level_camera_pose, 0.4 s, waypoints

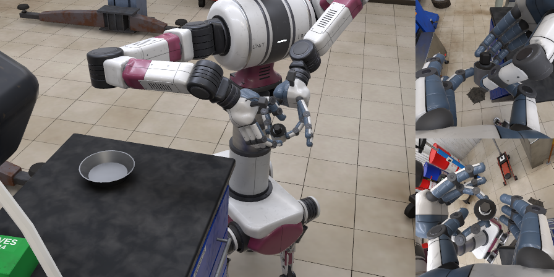R 170 662 1085, 76 65 11, -35 54 -76, 63, tips 0 -41 145, 23 36 146, 0 40 147, -23 36 147. L 183 672 1095, -35 54 -76, -90 2 43, 34, tips 0 27 144, 23 -78 145, 0 -25 146, -23 -78 145. Camera 824, 0 54 84, 100 0 0
R542666521576565511465554424063t500500500i500500500m500500500r500500500 L546668524465554424410502543034t500500500i500500500m500500500r500500500

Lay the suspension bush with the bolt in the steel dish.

R543666521576565511465554424041t500516500i500490500m500492502r500489500 L546668524465554423410502543019t500475490m500537482
